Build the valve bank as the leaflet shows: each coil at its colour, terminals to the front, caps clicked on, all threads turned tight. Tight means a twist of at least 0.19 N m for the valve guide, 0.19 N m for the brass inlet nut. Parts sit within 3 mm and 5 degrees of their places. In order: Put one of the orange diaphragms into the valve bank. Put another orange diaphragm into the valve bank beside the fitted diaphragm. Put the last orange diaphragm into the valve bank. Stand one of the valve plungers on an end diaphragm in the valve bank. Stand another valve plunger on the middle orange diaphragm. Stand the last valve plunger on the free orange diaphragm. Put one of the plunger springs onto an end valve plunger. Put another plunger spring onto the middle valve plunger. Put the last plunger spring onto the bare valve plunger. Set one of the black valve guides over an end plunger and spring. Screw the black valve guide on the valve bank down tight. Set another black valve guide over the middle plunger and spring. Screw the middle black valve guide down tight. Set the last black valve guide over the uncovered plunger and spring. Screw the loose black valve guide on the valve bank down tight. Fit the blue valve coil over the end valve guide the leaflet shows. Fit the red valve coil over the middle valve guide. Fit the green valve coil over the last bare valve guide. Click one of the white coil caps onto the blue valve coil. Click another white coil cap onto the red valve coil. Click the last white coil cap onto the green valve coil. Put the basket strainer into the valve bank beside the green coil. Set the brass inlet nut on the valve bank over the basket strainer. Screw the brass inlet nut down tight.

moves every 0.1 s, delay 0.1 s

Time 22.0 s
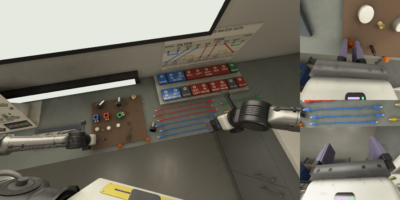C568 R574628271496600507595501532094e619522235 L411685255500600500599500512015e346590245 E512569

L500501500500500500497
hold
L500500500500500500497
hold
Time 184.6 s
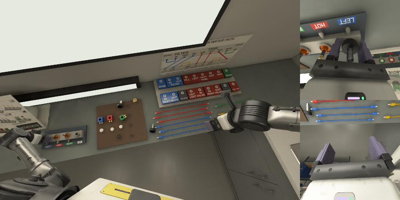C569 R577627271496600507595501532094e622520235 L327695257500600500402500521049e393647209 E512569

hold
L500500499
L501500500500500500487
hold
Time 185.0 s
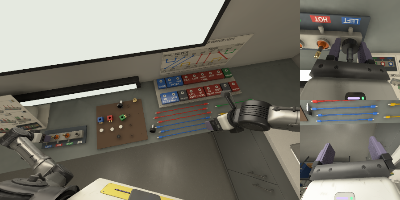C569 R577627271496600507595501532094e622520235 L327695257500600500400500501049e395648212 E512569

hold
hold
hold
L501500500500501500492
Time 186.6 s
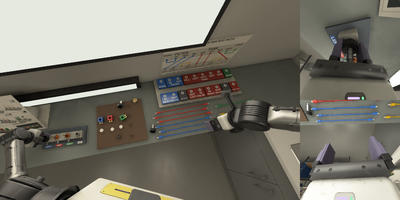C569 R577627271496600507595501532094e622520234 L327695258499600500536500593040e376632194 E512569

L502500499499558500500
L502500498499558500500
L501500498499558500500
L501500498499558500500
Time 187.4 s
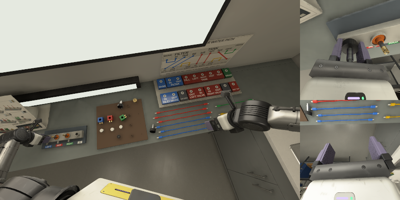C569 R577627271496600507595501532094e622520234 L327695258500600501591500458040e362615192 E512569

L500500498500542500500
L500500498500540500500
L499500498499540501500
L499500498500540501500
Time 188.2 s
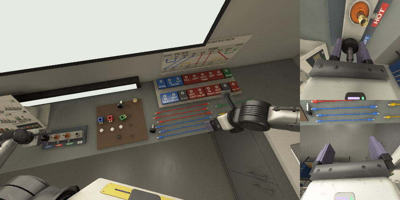C569 R577627271496600507595501532094e622520234 L327695258500600500516500401041e355605194 E512569

L501500499500505500500
L500500499500505500500
L500500499500506500500
L501500499500506500500
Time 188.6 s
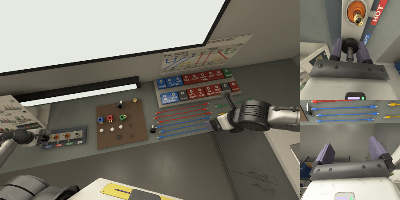C569 R577627271496600507595501532094e622520234 L327695258500600500508500400040e354604195 E512569

hold
hold
L501500499500502500504
hold
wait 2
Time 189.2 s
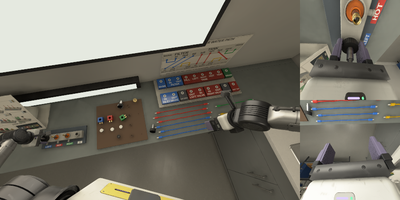C569 R577627271496600507595501532094e622520234 L327695258500600500505500400040e354604195 E512569

hold
hold
L501500499500502500510
hold
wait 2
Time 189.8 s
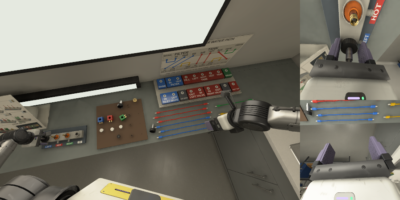C569 R577627271496600507595501532094e622520235 L327695257500600500504500400050e354604195 E512569

hold
hold
L500488501e501499494
L501475501e503499487
L504462502e508503480
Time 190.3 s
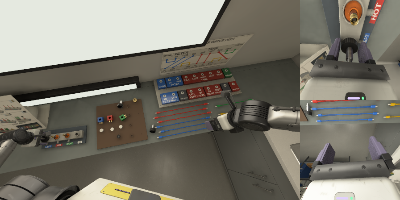C569 R577627271496600507595501532094e622520234 L327694258500600500503500400050e354604194 E512569

L511457505e513511480
L529470515e518525489
L547489525500501500503e515527502
L558502531500503499500
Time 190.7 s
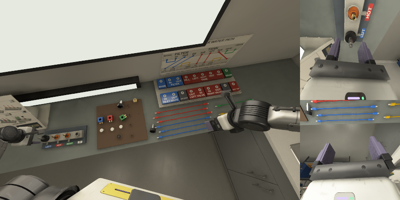C569 R577627270496600507595501532094e622520235 L332679260500600500503500400050e359608187 E512569

L558504531500507499500
L555504530499517497500
L555504529499527496500
L553504528499532495500
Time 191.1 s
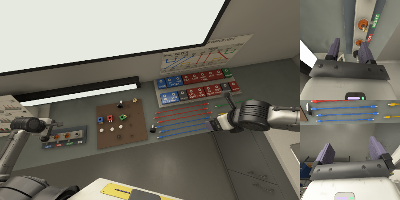C569 R577627271496600507595501532094e622520235 L356680272501600500491500400053e361614193 E512569

L553504527499533495500e494504536
L553504527498533495500e497506540
L554504527498533496500e500508544
L553503527497532496500e505510547
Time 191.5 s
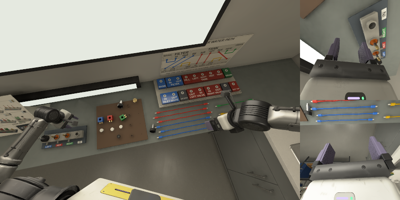C569 R577627271496600507595501532094e622520235 L378681283507600496448500415053e358615208 E512569

L552504527497532496500e511515547
L552504527497532497500e518519548
L552504527497532498500e524522547
L552503527496532498500e529522547
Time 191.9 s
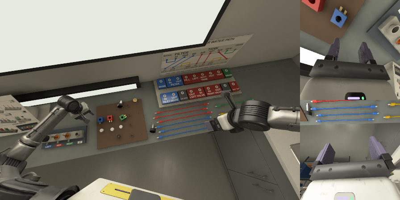C569 R577627271496600507595501532094e622520235 L400683294507599488415500447053e362621227 E512569

L552504527496531498500e534522546
L553504528497525498500e539521544
L555504529498517499500e543520541
L554504529499508500500e546518537
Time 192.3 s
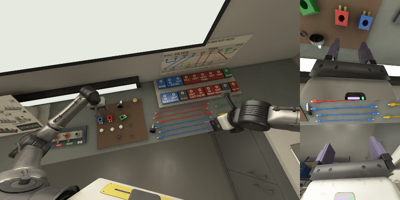C569 R577627271496600507595501532094e622520235 L422685305502598480401500487053e376630246 E512569

L552505527500503500500e545516532
L540506520
L528507513
L515506507
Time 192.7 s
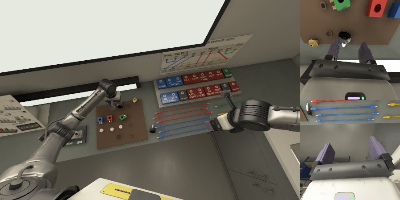C569 R577627271496600507595501532094e622520234 L441686315501598479400500495053e394636260 E512569

L508504504
hold
L501500501
hold
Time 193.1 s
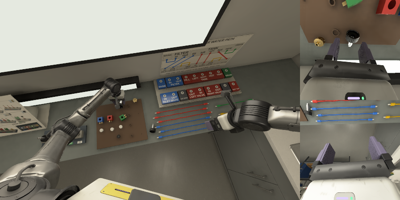C569 R577627271496600507595501532094e622520234 L447689318501598479400500495053e398637262 E512569

hold
hold
L499502500
L498505500
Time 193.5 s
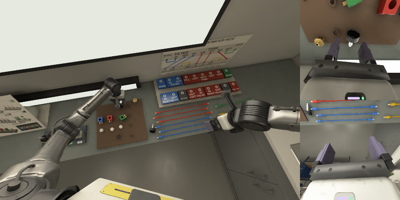C569 R577627271496600507595501532094e622520234 L447688318501598479400500495053e398637262 E512569

L497506500
L497506499
L498506500
L498506500
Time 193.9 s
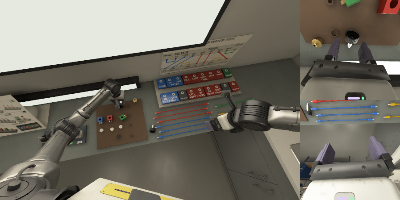C569 R577627271496600507595501532094e622520234 L446691318501598479400500495053e398638261 E512569

L499505500
L498505500
L499506500
L499506500
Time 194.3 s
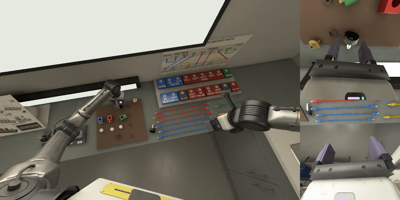C569 R577627271496600507595501532094e622520234 L445693318501598479400500495053e398638261 E512569

L500506500
L500506500
L500506500
L500506500
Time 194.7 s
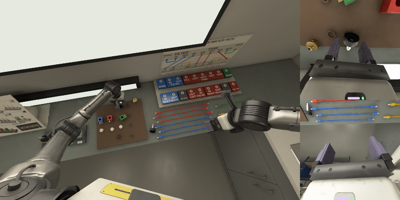C569 R577627271496600507595501532094e622520234 L445696318501598479400500495053e399638261 E512569

L499506500
L500506500
L500506500
L500506500
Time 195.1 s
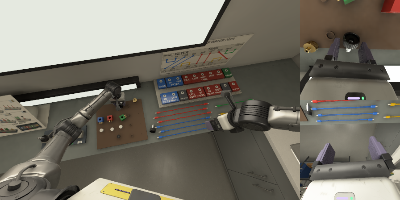C569 R577627271496600507595501532094e622520234 L445698318501598479400500495053e400639261 E512569

L499506500
L500506500
L500506500
L500507499
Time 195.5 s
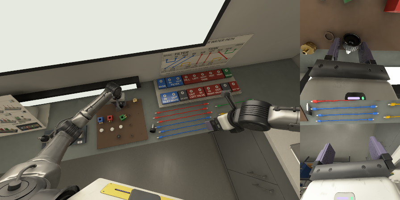C569 R577627271496600507595501532094e622520234 L445700319501598481400500495053e400639261 E512569

L500508498
L500500499499500500500
L501498498497500500500
hold
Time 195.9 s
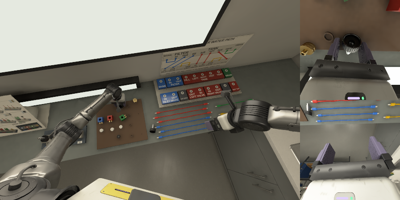C569 R577627270496600507595501532094e622520234 L445701318501599483400500495053e400639260 E512569

L500499501
hold
hold
L500500499498500500460
L500500499498500500460
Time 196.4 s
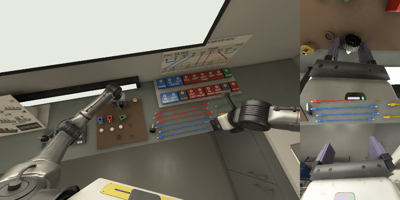C569 R577627271496600507595501532094e622520234 L445701319501598481400500495053e400639261 E512569

L500501499498500499460
hold
L500501499498500500460
L500501499498500500460
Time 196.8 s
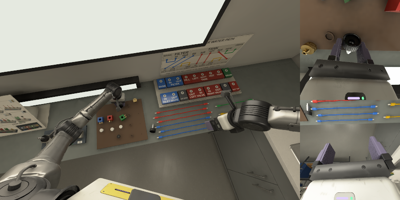C569 R577627271496600507595501532094e622520234 L445700319501598481400500495041e400639261 E512569

hold
hold
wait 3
L499489499
L497477498500500500500
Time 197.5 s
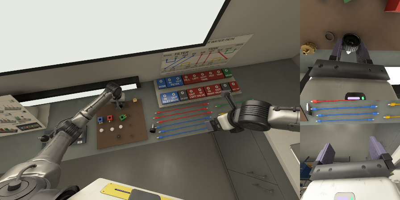C569 R577627271496600507595501532094e622520234 L445700319501598481400500495040e400639261 E512569

L490468497511499501500
L482468493523499502500
L473472487531498502500e451488458
L467477485534498502500e449484450
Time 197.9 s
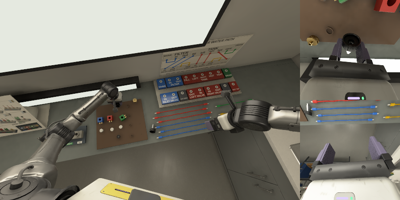C569 R577627271496600507595501532094e622520234 L441689317500600495400499494040e390636256 E512569

L464482483534498502500e452480447
L462486482535499503500e456477445
L462488481535499503500e464477442
L462490480535499503500
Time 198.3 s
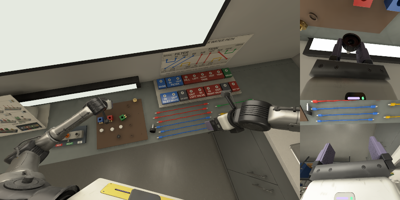C569 R577627271496600507595501532094e622520234 L427681311496591542400500491040e370628235 E512569

L462491480535498504500
L463491480534498504500
L466492481531498503500e518507424
L468493482528498503500e534515424
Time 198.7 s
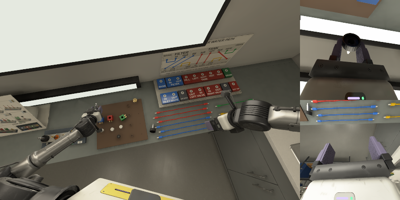C569 R577627271496600507595501532094e622520234 L411677303492560580401500489040e363622209 E512569

L471494482525498504500
L474494484522498504500
L477496485519498504500e538514461
L479497486517498503500e515503482
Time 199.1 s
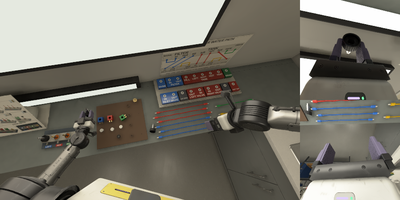C569 R577627271496600507595501532094e622520235 L399674296489528595401501488040e378629182 E512569

L477495486518499503500e490491498
L469492481522499503500e481485503
L460490474523500503500e478481503
L452491467515500502500e476473497
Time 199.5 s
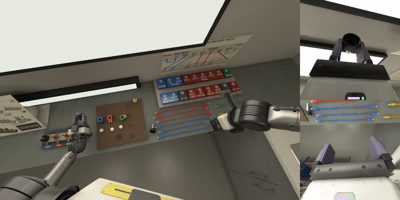C569 R577627271496600507595501532094e622520234 L389672289485501599401500485040e378626178 E512569

L445493463
L442494462
L442497462
L444502464
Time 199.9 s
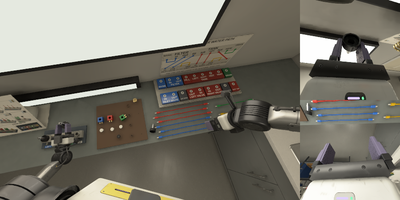C569 R577627271496600507595501532094e622520234 L367669275486488598401500486040e368613176 E512569

L450507468
L465513477
L480515487
L491513495
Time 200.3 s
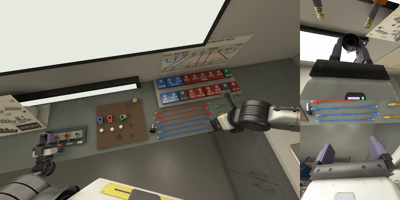C569 R577627271496600507595501532094e622520234 L347671262486488598401500486040e363606176 E512569

L495509497
hold
L499503499
hold
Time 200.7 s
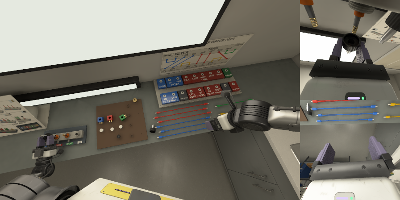C569 R577627271496600507595501532094e622520234 L345675260486488598401500485040e364608178 E512569

hold
hold
L500504500502500501500
L500509501504500502500
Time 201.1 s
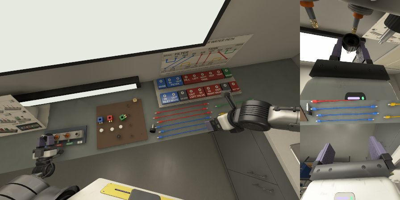C569 R577627271496600507595501532094e622520234 L345675260485488598401500485040e364609178 E512569

L500513501
L500513501502500501500
L500512500
L500511500
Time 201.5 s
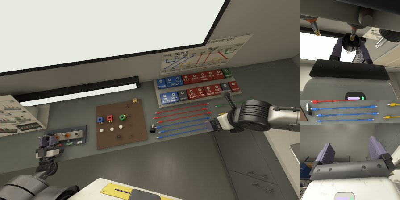C569 R577627271496600507595501532094e622520234 L345680260486484598401499486040e366615181 E512569

L500508500
L500505500
L500502500
L500502500500501500500
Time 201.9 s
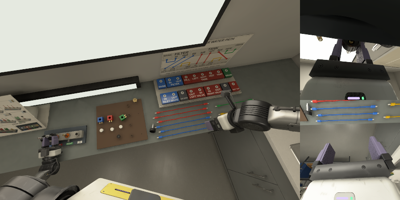C569 R577627271496600507595501532094e622520234 L345683260486483598401498485040e368618182 E512569

L500501500500507500500
L500501500500514500500
L499501500499518500500
L500501500499516500500
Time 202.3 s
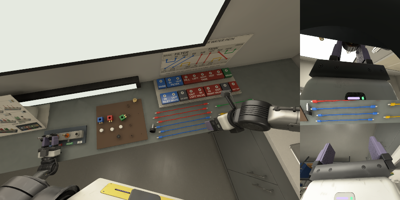C569 R577627271496600507595501532094e622520234 L345684260495483598400498495040e366618186 E512569

L501502500499504500500
L501502500500491500500
L501502499500483500500
L500502499500483500500
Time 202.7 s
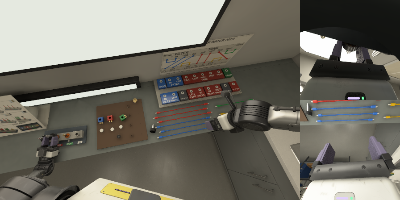C569 R577627271496600507595501532094e622520234 L345684260503483599400498502040e365617188 E512569

L500502498499488500500
hold
hold
hold
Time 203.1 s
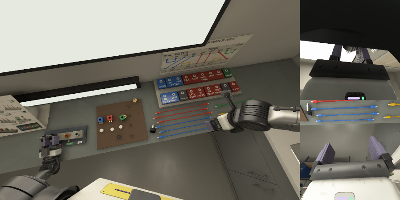C569 R577627271496600507595501532094e622520234 L345684260486483598401498486040e368618183 E512569

L501500499
L501498499
L501498498
hold
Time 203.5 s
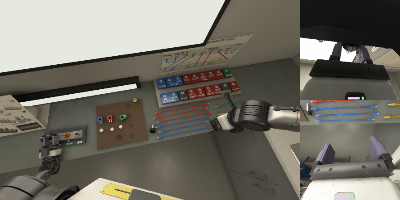C569 R577627271496600507595501532094e622520234 L345684260486484598401498486040e367618183 E512569

L500501499501500500500
L500502500501501500500
L500502500500507500500
L500501500499514500500
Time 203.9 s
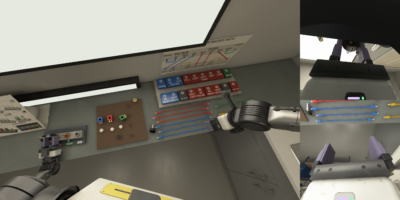C569 R577627271496600507595501532094e622519234 L345684260486483598401498486040e368618183 E512569

L499501500499518500500
L500502500500516500500
L501502500500504500500
L501502500500490500500
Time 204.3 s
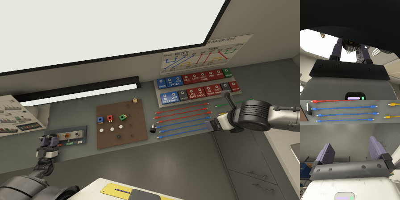C569 R577627271496600507595501532094e622520234 L345684260508483598400498507040e364617190 E512569

L500502499499483500500e512504479
L500502499499483500500
L500503498499488500500
hold
